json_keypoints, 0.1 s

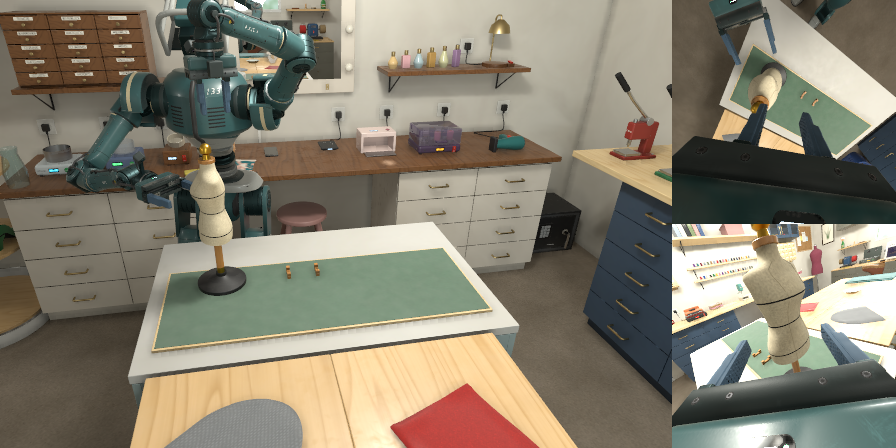R 502 83 240, 45 89 -5, 89 -45 0, 98. L 488 190 468, 0 -1 -100, -57 82 -1, 46. Base. Camera 1579 573 730, -89 -7 -45, -9 100 0
{"right": {"points": [448.1, -24.0, 246.2, 449.1, 109.6, 240.3, 554.7, 56.5, 240.1]}, "left": {"points": [488.1, 190.5, 588.3, 469.5, 216.8, 468.1, 507.1, 162.9, 468.5]}, "base": [0.0, 0.0, 0.000]}

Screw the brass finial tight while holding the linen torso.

{"done": true}
